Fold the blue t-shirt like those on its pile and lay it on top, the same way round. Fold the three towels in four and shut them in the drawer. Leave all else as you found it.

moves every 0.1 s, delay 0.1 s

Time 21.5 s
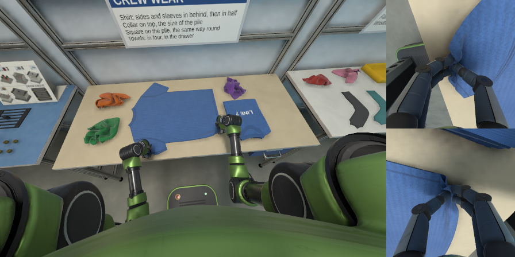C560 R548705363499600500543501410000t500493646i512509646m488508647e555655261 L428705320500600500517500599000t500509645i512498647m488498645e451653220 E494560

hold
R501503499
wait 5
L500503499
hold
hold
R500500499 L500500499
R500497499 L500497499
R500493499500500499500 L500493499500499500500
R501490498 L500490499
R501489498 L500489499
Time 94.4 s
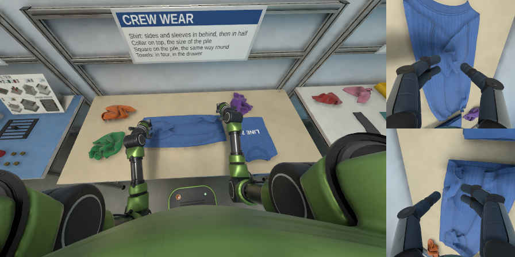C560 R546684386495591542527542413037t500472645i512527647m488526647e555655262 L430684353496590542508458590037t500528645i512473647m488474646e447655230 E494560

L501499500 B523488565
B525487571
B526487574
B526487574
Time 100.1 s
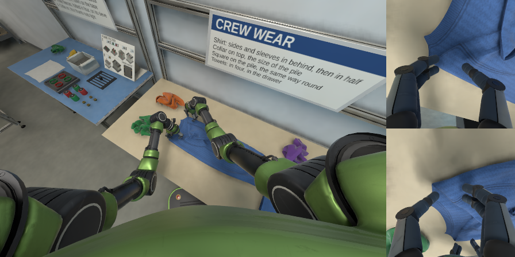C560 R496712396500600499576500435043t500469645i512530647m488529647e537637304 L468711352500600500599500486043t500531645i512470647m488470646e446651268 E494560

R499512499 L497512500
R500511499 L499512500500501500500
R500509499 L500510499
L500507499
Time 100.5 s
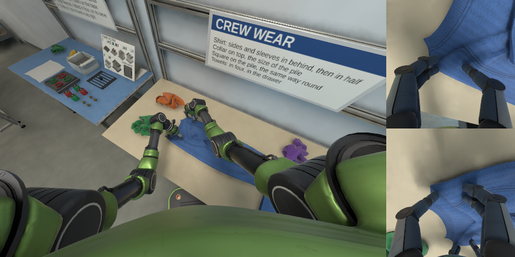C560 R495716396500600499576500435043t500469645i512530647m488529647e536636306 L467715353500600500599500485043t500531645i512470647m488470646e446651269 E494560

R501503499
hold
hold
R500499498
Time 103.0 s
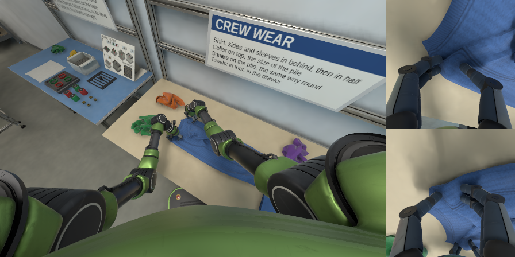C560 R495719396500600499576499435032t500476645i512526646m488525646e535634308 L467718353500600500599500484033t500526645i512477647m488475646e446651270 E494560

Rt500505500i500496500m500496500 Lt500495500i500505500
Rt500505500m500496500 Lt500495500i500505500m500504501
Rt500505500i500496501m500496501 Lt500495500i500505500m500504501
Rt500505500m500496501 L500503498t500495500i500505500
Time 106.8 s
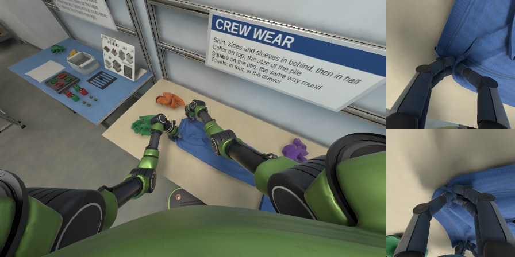C560 R495719397500600499576500435000t500498644i512512645m488511646e535634308 L467719353500600500599500484001t500517644i512500646m488498645e446651271 E494560

hold
hold
R501497498 L501496498
R502491498 L502490497
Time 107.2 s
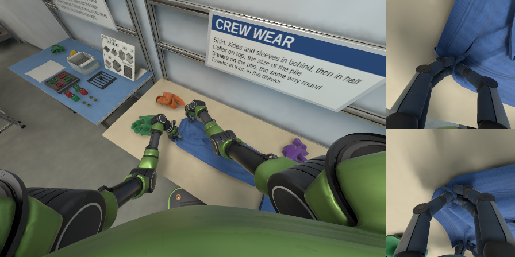C560 R495719396500600499576500435000t500498644i512512645m488510646e535634308 L467719353500600500599500484001t500517644i512500646m488498645e446651271 E494560

R504484497501500499500 L503483497
R504478497 L503478496
R504477496 L504477496
R504479496 L503479496
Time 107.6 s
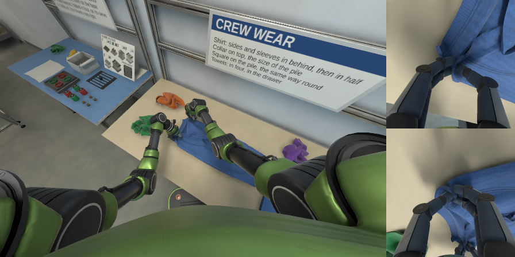C560 R496714395501600500576500435000t500498644i512511645m488510646e536637304 L468713352500600500599500484001t500517644i512500646m488498645e446651268 E494560

R503486497 L502486498
R502493498500501500500 L501493499
hold
R500499499
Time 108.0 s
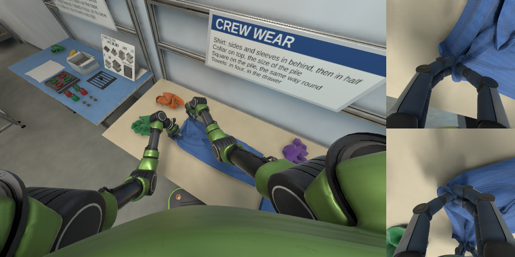C560 R497709395501600500576500435000t500498644i512511645m488510646e537639302 L468709352500600500599500484001t500517644i512500646m488498645e446651268 E494560

hold
hold
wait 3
R504493497 L504494497
R507487495 L508488495
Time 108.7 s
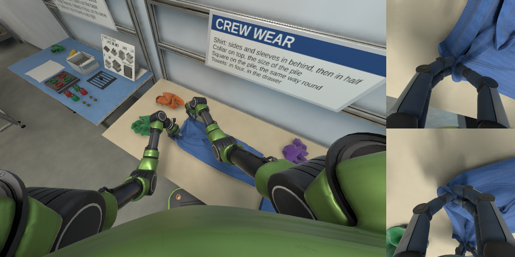C560 R497709395501600500576500434000t500498644i512511645m488510646e537639302 L468709351500600500599500484001t500517644i512500646m488498645e446651268 E494560

R511481493 L512481492
R514477491 L514477490500499500500
R516473490 L517474488
R519471489500499500500 L519472487
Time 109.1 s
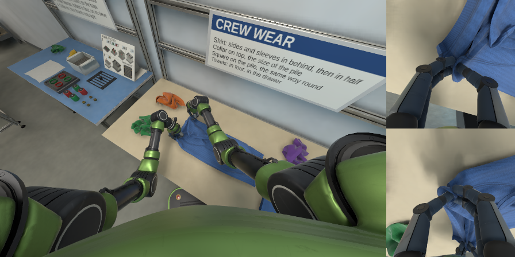C560 R500704393500600500575500434000t500498644i512511645m488510646e539641299 L471704350500600500599500485001t500517644i512500646m488498645e447652266 E494560

R521468488 L521469486
R522467487 L523467486
R523465486 L524465484
R525464485 L525464483
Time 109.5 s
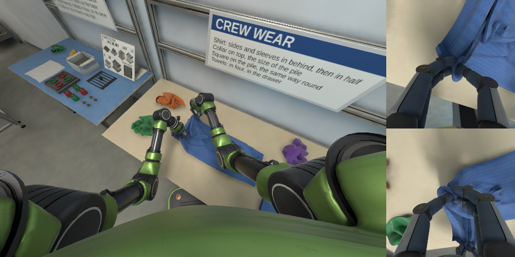C560 R506694390500600501576500435000t500498644i512511645m488510646e543644294 L478694346500600500599500485001t500517644i512500646m488498645e448652264 E494560

R526463484 L526464483
R526464484 L527464483
R525465485 L526465483
R524467485 L525467484
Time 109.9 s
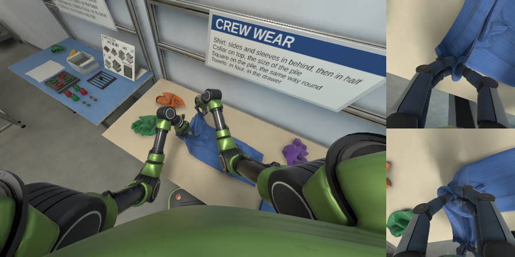C560 R515683385500600501576500435000t500498644i512511645m488510646e546646291 L486683341500600500599500485001t500517644i512500646m488498645e450653263 E494560

R523470486 L523470485
R520474487 L520474486
R514482491 L513482490
hold
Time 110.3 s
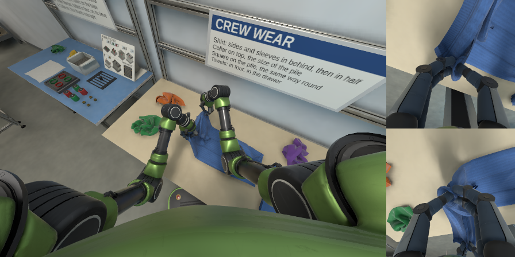C560 R522672381500600501576500435000t500498644i512511645m488510646e548647289 L494673336500600500599500485001t500517644i512500646m488498645e452652264 E494560

hold
hold
L500499499
hold
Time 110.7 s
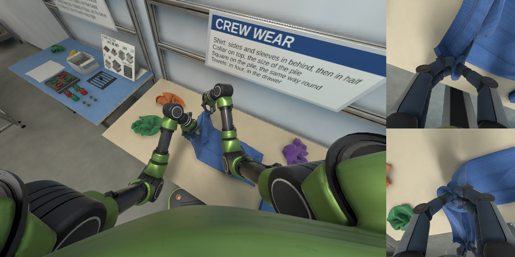C560 R524670379500600500576500435000t500498644i512511645m488510646e549648289 L496670335500600500599500485001t500517644i512500646m488498645e453652264 E494560

hold
hold
hold
hold
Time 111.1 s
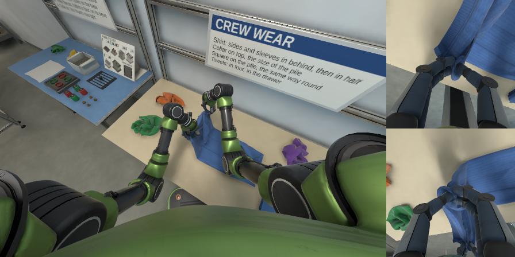C560 R524670379500600500576500435000t500498644i512511645m488510646e549648289 L496670335500600500599500485001t500517644i512500646m488498645e453652264 E494560

hold
B499499500
B495494500
R500499499500500501500 B488484500
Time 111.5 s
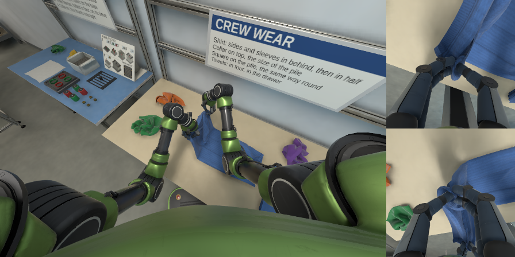C560 R524670379500600500576500435000t500498644i512511645m488510646e549648289 L496670335500600500599500485001t500517644i512500646m488498645e453652264 E494560

B480473500
B473464500
R506498496 L506498496501500501500 B468457500
B465452500
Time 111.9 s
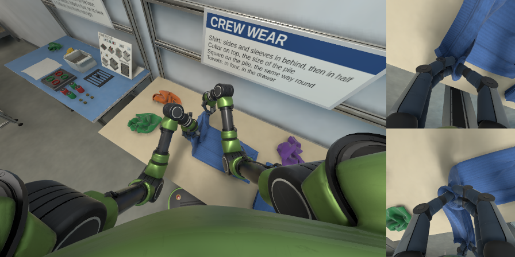C560 R525670379500600500576500435000t500498644i512511645m488510646e551648287 L497670334500600500599500485001t500517644i512500646m488498645e455652262 E494560

B464451500
B466453500
B469458500
B475465500
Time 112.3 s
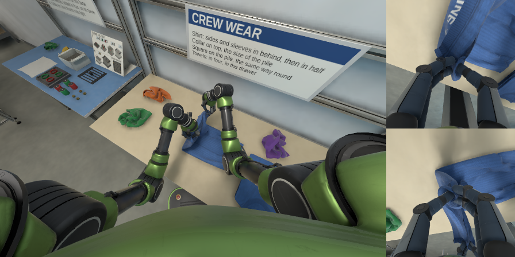C560 R523670380499600500576501435000t500498644i512511645m488510646e548648289 L496670335499600500599501485001t500517644i512500646m488498645e452652264 E494560

B481475500
B489486500
hold
hold
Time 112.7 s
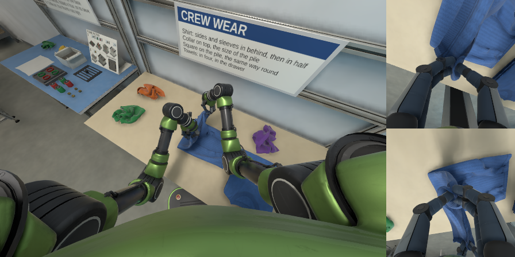C560 R523670380499600500576501435000t500498644i512511645m488510646e547647290 L495670335499600500599501485001t500517644i512500646m488498645e451652265 E494560

hold
hold
hold
hold
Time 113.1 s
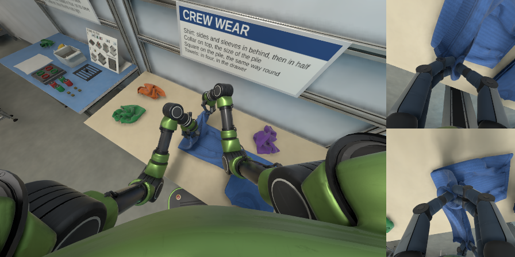C560 R524670379500600500576500435000t500498644i512511645m488510646e550647288 L497670335500600500599500485001t500517644i512500646m488498645e454652263 E494560

hold
hold
hold
hold
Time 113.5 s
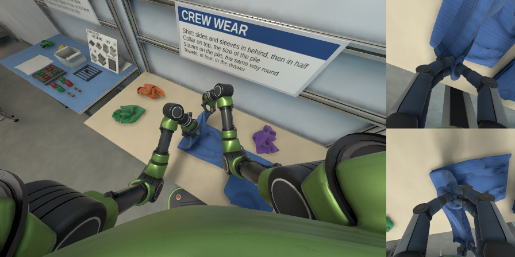C560 R524670380499600500576501435000t500498644i512511645m488510646e549648289 L496670335500600500599500485001t500517644i512500646m488498645e453652264 E494560

hold
hold
hold
hold
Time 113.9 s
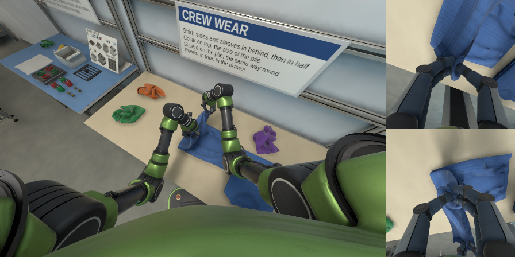C560 R524670379500600500576500435000t500498644i512511645m488510646e549648289 L496670335500600500599500485001t500517644i512500646m488498645e453652264 E494560

hold
hold
hold
hold
hold
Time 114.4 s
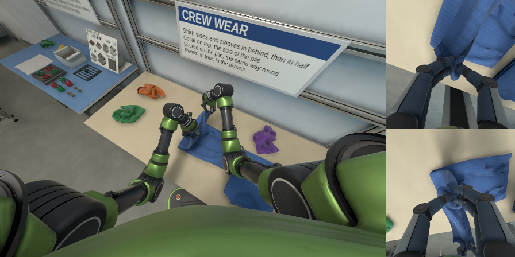C560 R524670379500600500576500435000t500498644i512511645m488510646e549648289 L496670335500600500599500485001t500517644i512500646m488498645e453652264 E494560

hold
hold
hold
R504504497501500502500 L504504496501500502500
R509508494502500504500 L509508494502500504500
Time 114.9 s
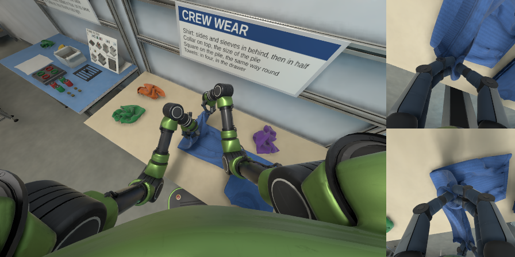C560 R524670379499600500576501435000t500498644i512511645m488510646e549648289 L496670335500600500599500485001t500517644i512500646m488498645e453652264 E494560

R514513491504500505500 L513513491504500506500
R516515489504500506500 L515515489504500506500
R518517488505501507500 L517517487505500507500
R519518488505500508500 L518519487505499508500
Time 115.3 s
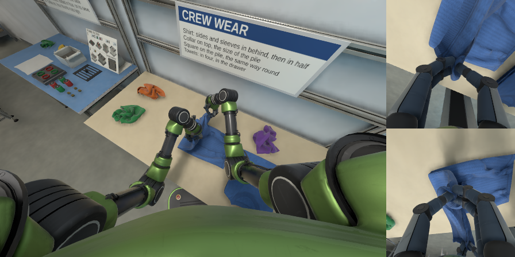C560 R528675377493600504576507435000t500498644i512511645m488510646e551650284 L500675332493600504599507485001t500517644i512500646m488498645e454653261 E494560

R520520487506500509500 L520520486506499508500
R521522487506500509500 L521522486506499509500
R522523486506501509500 L521523485506500509500
R523524485506501510500 L522524485506500510500
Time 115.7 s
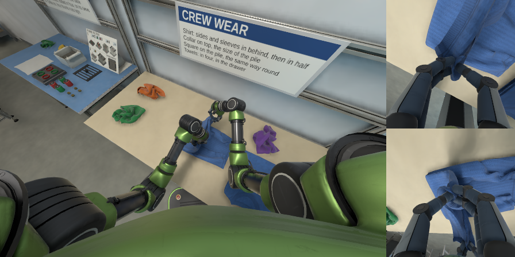C560 R535682373483598510574519436000t500498644i512511645m488510646e555653274 L507682328483598510598518487001t500517644i512500646m488498646e455654257 E494560

R524524485506500510500 L523524485506500510500
R524525485507500511500 L523525484507499510500
R524525485507500511500 L523525485508499511500
R523525485507501512500 L523525485508499511500
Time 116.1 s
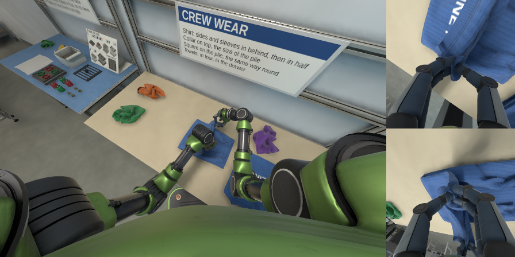C560 R542690369472594517571533438000t500498644i512511645m488510646e556655265 L514690324471594517595531490001t500517644i512499646m488498646e457654255 E494560

R523525486507501512500 L523525485508499511500
R522524486507500512500 L522524485508499511500
R521523486507500511500 L521524486507499511500
R520522487507500510500 L519523487507499510500
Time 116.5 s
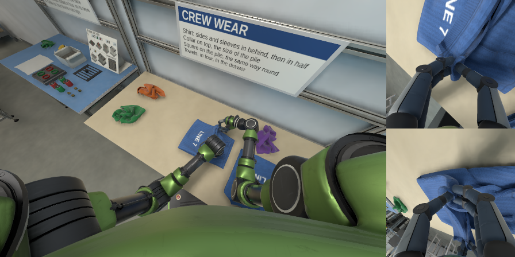C560 R550698365459588524565547441000t500498644i512511645m488510646e557655259 L521698320459588524590544494001t500517644i512499646m488498646e461653254 E494560

R519520488507500510500 L518521488507500509500
R517519489506500509500 L516520488506500508500
R515517490505500508500 L515518489506499508500
R513515491504500507500 L513515490505499507500
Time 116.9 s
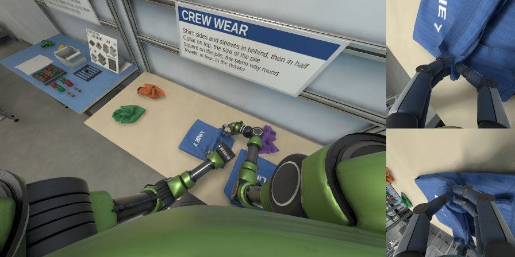C560 R555704362450581530560557444000t500498644i512511645m488510646e557655258 L526705317450581530585553498001t500516644i512499647m488498646e466652254 E494560

R509510494 L509510493
L504505496
hold
hold
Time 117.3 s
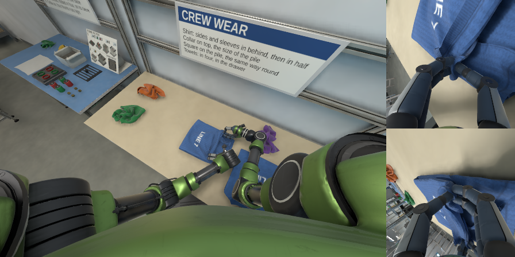C560 R558708360445577533556563446000t500498644i512511645m488510646e558655259 L530709315445577533581558501001t500516644i512499647m488498646e470651254 E494560

hold
hold
R500499499501500500500
L499500499
hold
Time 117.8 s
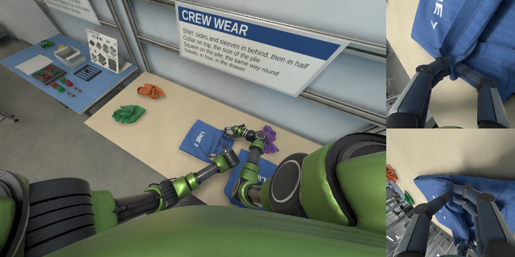C560 R558708360445577533556563446000t500498644i512511645m488510646e558655259 L530709315445577533581558501001t500516644i512499647m488498646e471651254 E494560

hold
hold
hold
R502500497500500501500 L502500497500500499500
R506500495 L505500495499500498500
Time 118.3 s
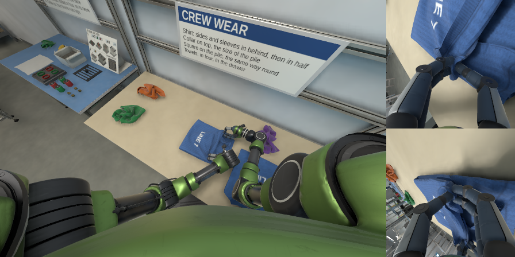C560 R559708360445577533556563447000t500498644i512511645m488510646e558655259 L530709315445577533581558501001t500516644i512499647m488498646e470651254 E494560

R509501493 L509500493498500497500
R511501492501500501500 L511500492497500496500
R512501491 L512500492497500495500
R513501491501500501500 L513500491497500495500
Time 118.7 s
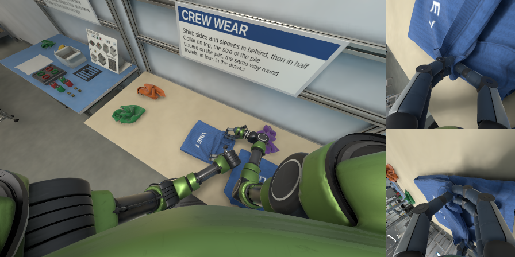C560 R562709358444576533555564447000t500498644i512511645m488510646e559655259 L533709313448579531583555500001t500516644i512499647m488498646e471651255 E494560

R513501491 L513500491497500495500
R513501491501500501500 L512501491497500495500
R512500492 L511501492498500495500
R510500493500500501500 L509500493498500496500
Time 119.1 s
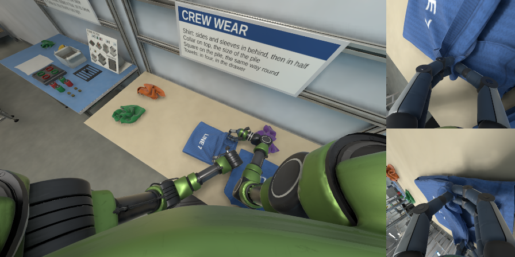C560 R566709355443575534555566448000t500498644i512511645m488510646e559655259 L537710310452583528586551498001t500516644i512499647m488498646e472650255 E494560

R506500495 L506500495
hold
hold
hold
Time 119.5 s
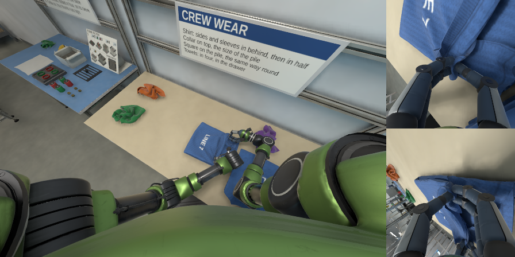C560 R568710354442574534554566448000t500498644i512511645m488510646e560655259 L539710309454585527588548497001t500516644i512499646m488498646e473650255 E494560

L499499499
hold
hold
R499499500
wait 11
R495493502499500498500 L495494502499500498500
R490488505498500495500 L490488504498499496500
R485483508497500493500 L485483507497499494500
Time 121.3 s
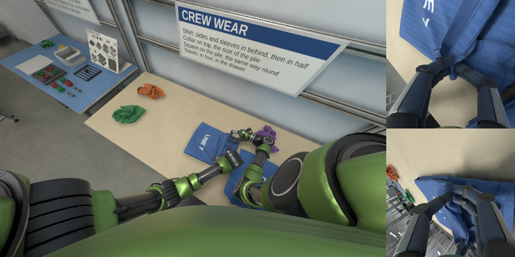C560 R568709354443575534555565447000t500498644i512511645m488510646e560655259 L539710309455585527588548497001t500516644i512499646m488498646e472650255 E494560

R482480509496500492500 L483481508497499494500
R482478509495501492500 L481480509497499493500
R482478510495501492500 L481479509497499493500
R481477510495501492500 L480478510496499493500
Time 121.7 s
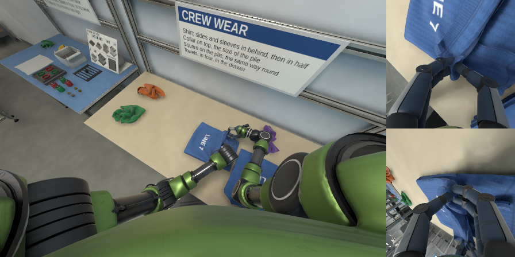C560 R563704357450581530560558445000t500498644i512511645m488510646e558655257 L534704312460589524591542496001t500516644i512499646m488498646e467652254 E494560

R479476511495500491500 L480476511496499493500
R478475511495500490500 L478475511496499493500
R477474512495500490500 L477475511496499492500
R476473513494500490500 L476474512496499492500
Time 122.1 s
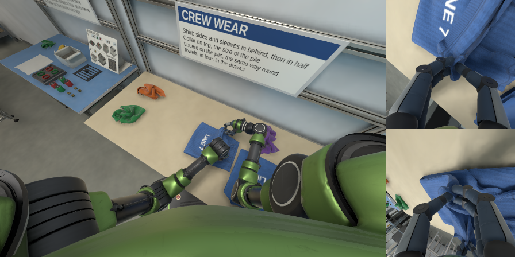C560 R557697361458587525565548441000t500498644i512511645m488510646e557655257 L528697315468593519594534496001t500516644i512499646m488498646e462653254 E494560

R475472513494500490500 L475473512495499491500
R474471514495500489500 L474472514496499492500
R472470515496500489500 L472471515497499492500
R469469517497501489500 L469470516498499492500
